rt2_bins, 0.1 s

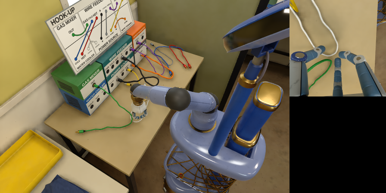R 409 138 863, 3 -4 -100, -72 70 -5, 29, tips 0 -44 147, 10 6 147, -10 6 147. Base. Camera -35 719 1911, 36 -53 -76, -85 -52 -4

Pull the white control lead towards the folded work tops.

0 127 132 121 128 128 138 204 128 128 128 128 128 128 128 128 128 128 128 128
